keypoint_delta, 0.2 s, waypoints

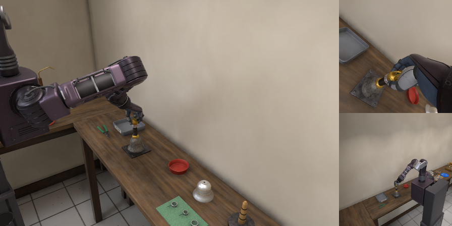R -159 607 1093, 0 100 0, 81 0 58, 22, tips 13 23 104, 20 57 105, 5 57 105, -8 34 49, -18 33 44. Base. Camera 768, 1 46 89, 100 -1 0

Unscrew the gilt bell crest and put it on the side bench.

R501500499525501499473501504t501518494i499491497m500491497r500501498l500500500 B500500500
